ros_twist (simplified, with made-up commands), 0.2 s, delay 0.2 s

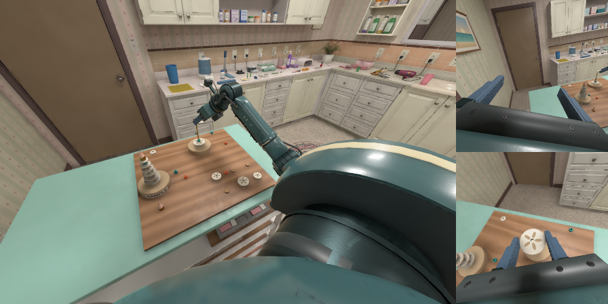R 606 -377 1049, 72 17 -67, 24 -97 0, 50. L 338 367 1315, 93 -35 -7, -35 -86 -38, 110. Base. Head -43 40. Camera 91 -58 1362, 56 -52 -64, -68 -73 0

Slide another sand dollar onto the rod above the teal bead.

right_twist: {linear: {x: 0.029, y: 0.006, z: -0.024}, angular: {x: 0.00, y: 0.00, z: 0.00}}
right_gripper: {position: 0.048}
left_twist: {linear: {x: 0.000, y: 0.000, z: 0.000}, angular: {x: 0.00, y: 0.00, z: 0.00}}
left_gripper: {position: 0.110}
cmd_vel: {linear: {x: 0.000, y: 0.000}, angular: {z: 0.00}}
head: {pan: 0.00, tilt: 0.00}
